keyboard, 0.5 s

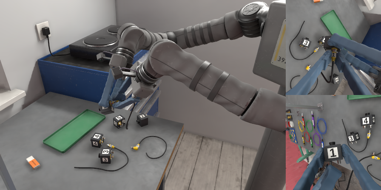R -121 419 644, -31 72 -61, 19 68 71, 38. L -83 405 633, -56 76 33, -12 -47 87, 9. Camera 628, 0 51 86, 100 1 0

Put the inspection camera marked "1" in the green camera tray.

R> x10 L> r1 s1 z17
